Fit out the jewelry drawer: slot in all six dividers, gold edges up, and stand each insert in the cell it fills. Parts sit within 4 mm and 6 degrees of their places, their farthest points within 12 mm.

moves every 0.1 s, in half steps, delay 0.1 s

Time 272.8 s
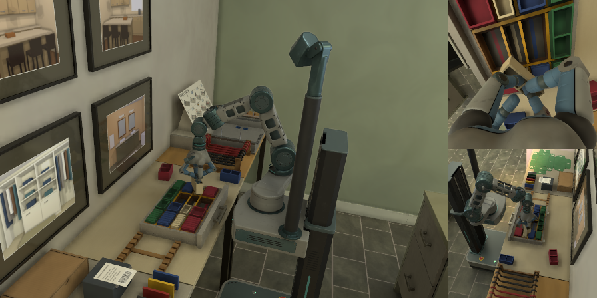C524 R487707629500600501474499597000t500492657i521500625m500512658r479500624e549605625

R489498452500540500500
R492500460500538500500
R493502472500538500500
R495506480498536500500e490496501
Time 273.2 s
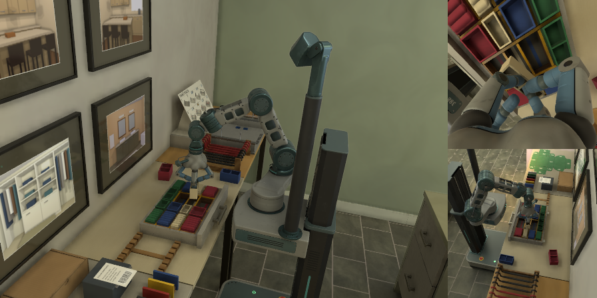C524 R484707618500600500503500600000t500492657i521500625m500512658r479500624e547607622

R497514488498530502500
R498522496500520500500
R500520498500510500500
R502514498
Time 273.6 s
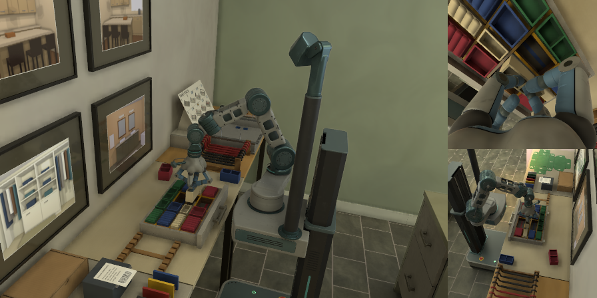C524 R484709615500600500524500597000t500492657i521500625m500512658r479500624e545607621

R500508500
hold
hold
hold
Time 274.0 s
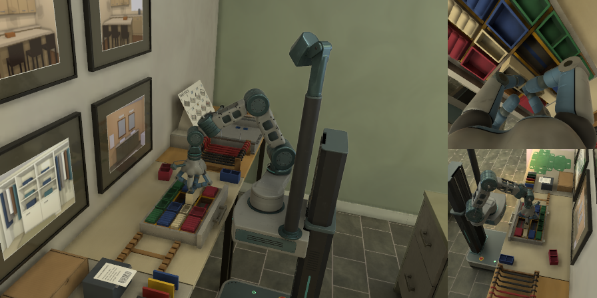C524 R484712615500600500525500597000t500492657i521500625m500512658r479500624e544607621

R502500500
hold
R500502500
hold
